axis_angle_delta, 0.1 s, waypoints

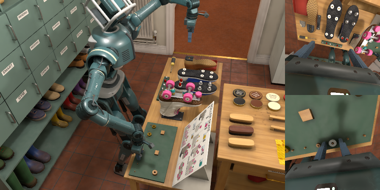R 293 -442 21, 0 0 -100, -1 -100 0, 40. L 473 223 435, 0 0 -100, 0 -100 0, 110. Base. Camera 624 -1265 1257, -24 71 -66, 96 27 -7

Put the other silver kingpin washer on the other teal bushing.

right position: 0.0 0.0 0.1; rotation: -0.55 0.53 -0.65 0.6; gripper: 0.0
left position: 0.0 0.0 0.0
base: 0.0 0.0 0.0
